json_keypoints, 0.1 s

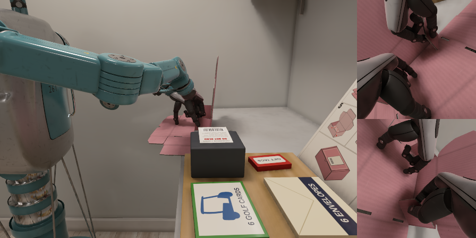R 606 4 866, 16 -25 -95, 68 73 -8, 0, tips 17 42 122, 17 53 124, 6 45 62. L 580 117 836, 2 0 -100, -91 40 -2, 47, tips 8 -4 124, 15 -89 126, 6 -43 74. Base. Camera 417 -763 1118, 14 95 -28, 99 -16 -4
{"right": {"points": [586.1, 33.7, 981.0, 598.9, -3.6, 867.2, 612.5, 11.0, 865.7], "thumb": [16.5, 41.8, 122.3], "index": [16.6, 53.4, 124.3], "middle": [6.4, 44.9, 62.4]}, "left": {"points": [577.9, 116.5, 956.4, 549.3, 130.3, 835.8, 611.0, 103.1, 836.9], "thumb": [7.5, -4.0, 124.2], "index": [15.3, -89.5, 125.7], "middle": [6.1, -43.4, 74.1]}, "base": [0.0, 0.0, 0.000]}

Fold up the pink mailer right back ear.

{"right": {"points": [593.0, 36.2, 969.1, 603.5, -6.3, 856.9, 616.6, 8.6, 854.3], "thumb": [20.5, 63.7, 111.9], "index": [21.6, 28.0, 110.0], "middle": [6.3, 44.4, 62.7]}, "left": {"points": [575.7, 114.2, 943.3, 554.9, 122.2, 823.0, 599.6, 105.4, 823.7], "thumb": [15.0, -19.4, 124.2], "index": [15.8, -73.4, 125.2], "middle": [6.1, -43.4, 71.2]}}
